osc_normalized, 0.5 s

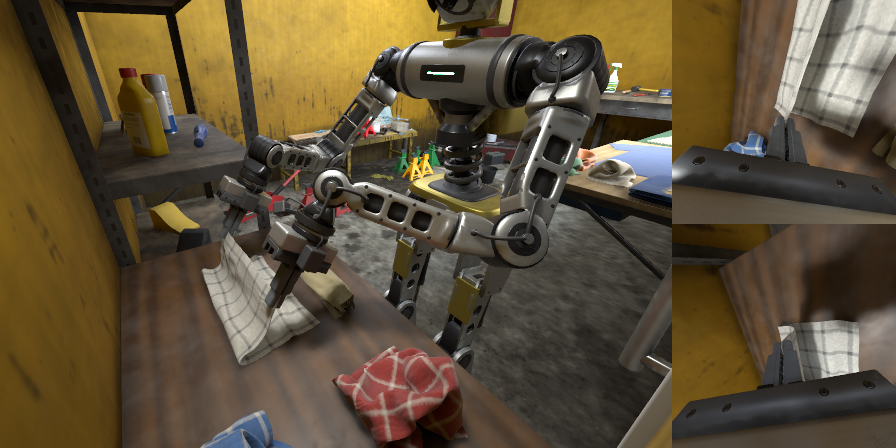R 572 -169 914, 57 1 -82, -82 -2 -57, 2. L 563 107 915, 58 1 -81, -81 -2 -58, 2. Base. Camera 686 518 1269, -45 -76 -46, -85 52 -2

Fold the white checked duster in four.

[-0.192, 0.013, -0.207, 0.000, 0.059, 0.001, 0.99, -0.200, 0.003, -0.210, -0.001, 0.055, 0.000, 0.94, 0.000, 0.000, 0.000]
